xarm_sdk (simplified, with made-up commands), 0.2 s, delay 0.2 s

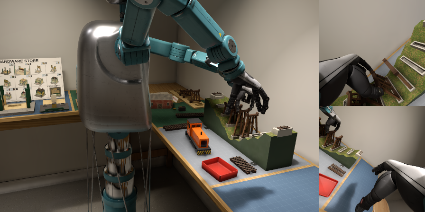R 372 -429 307, 0 0 -100, 100 0 0, 96, tips 15 -12 123, 21 106 124, 4 106 125. L 589 -63 173, 1 0 -100, -99 -13 -1, 38, tips 15 -9 125, 15 -81 125, 6 -45 63. Base. Camera -95 -1207 608, 22 92 -32, 97 -23 2
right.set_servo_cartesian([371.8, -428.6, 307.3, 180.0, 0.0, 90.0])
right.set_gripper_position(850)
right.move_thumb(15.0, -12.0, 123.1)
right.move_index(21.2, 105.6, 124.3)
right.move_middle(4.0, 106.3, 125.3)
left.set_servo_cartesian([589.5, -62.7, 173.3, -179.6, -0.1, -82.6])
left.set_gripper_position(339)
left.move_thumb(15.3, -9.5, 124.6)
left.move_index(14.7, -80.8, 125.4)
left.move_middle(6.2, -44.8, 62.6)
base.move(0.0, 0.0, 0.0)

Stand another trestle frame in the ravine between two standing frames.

left.set_servo_cartesian([589.6, -62.2, 179.3, -179.6, -0.1, -82.6])
left.set_gripper_position(406)
left.move_thumb(15.3, -2.8, 124.5)
left.move_index(14.8, -87.7, 125.3)
left.move_middle(6.2, -44.3, 64.6)
base.move(0.0, 0.2, 0.0)
